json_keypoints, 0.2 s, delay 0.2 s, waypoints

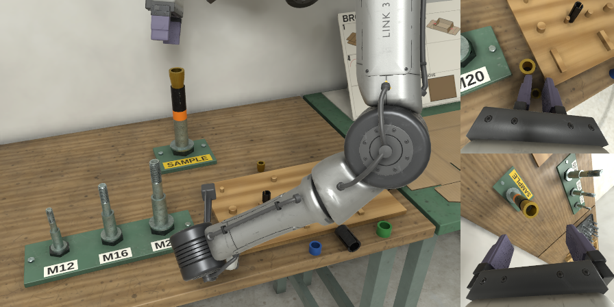R 480 -1 301, -8 41 -91, -25 87 41, 94. L 213 311 24, 12 -73 -67, -99 -16 0, 21. Base. Camera -68 915 672, 33 -77 -55, -92 -39 -1
{"right": {"points": [490.0, -49.7, 409.9, 495.0, -50.6, 277.1, 466.0, 49.1, 324.4]}, "left": {"points": [198.4, 399.2, 104.8, 192.1, 307.9, 24.4, 233.0, 314.4, 24.5]}, "base": [0.0, 0.0, 0.000]}

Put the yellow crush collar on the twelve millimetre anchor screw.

{"right": {"points": [490.0, -50.3, 410.2, 495.0, -51.2, 277.5, 466.1, 48.5, 324.7]}, "left": {"points": [199.2, 399.4, 115.9, 197.4, 308.9, 35.4, 229.3, 314.0, 35.5]}, "base": [-0.3, -0.2, 0.000]}
